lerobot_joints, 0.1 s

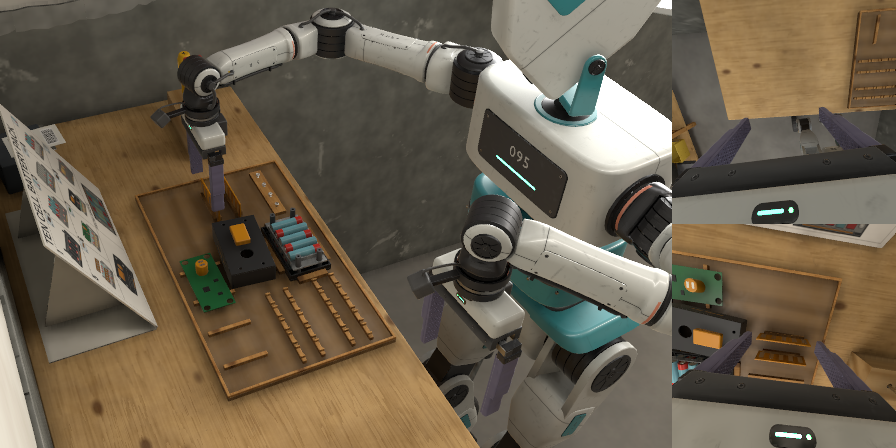R joints 88 64 -87 74 -91 91 15, 505 -476 73, 0 0 -100, -8 -100 0, 118. L joints 123 49 -100 97 -67 102 -131, 441 251 261, 0 0 -100, 0 -100 0, 128. Torso joints 369. Base. Camera 975 753 1154, -40 -62 -67, -86 50 5
{"right_j1.pos": 87.6, "right_j2.pos": 63.6, "right_j3.pos": -86.8, "right_j4.pos": 74.0, "right_j5.pos": -91.2, "right_j6.pos": 90.5, "right_j7.pos": 14.7, "right_grip.pos": 92, "left_j1.pos": 122.8, "left_j2.pos": 48.6, "left_j3.pos": -99.9, "left_j4.pos": 97.3, "left_j5.pos": -66.6, "left_j6.pos": 102.0, "left_j7.pos": -130.6, "left_grip.pos": 100, "t1.pos": 369.0, "forward.pos": 0.0, "left.pos": 0.0, "turn_left.pos": 0.0}

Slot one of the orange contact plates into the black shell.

{"right_j1.pos": 87.1, "right_j2.pos": 63.6, "right_j3.pos": -86.9, "right_j4.pos": 74.0, "right_j5.pos": -91.3, "right_j6.pos": 89.9, "right_j7.pos": 14.8, "right_grip.pos": 92, "left_j1.pos": 122.8, "left_j2.pos": 48.5, "left_j3.pos": -99.9, "left_j4.pos": 97.3, "left_j5.pos": -66.6, "left_j6.pos": 102.0, "left_j7.pos": -130.6, "left_grip.pos": 100, "t1.pos": 368.9, "forward.pos": -0.1, "left.pos": 0.0, "turn_left.pos": 0.0}
